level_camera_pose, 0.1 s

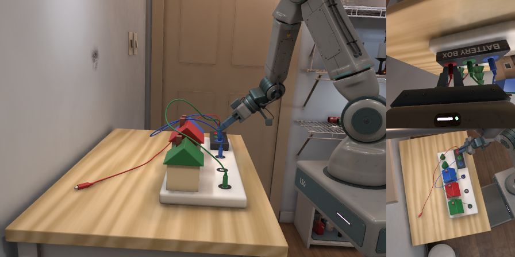R 114 274 1128, -71 69 15, -21 0 -98, 11. Base. Camera 352, 1 24 97, 100 -5 0
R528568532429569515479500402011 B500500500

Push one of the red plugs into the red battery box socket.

R528569532431571515479500402027
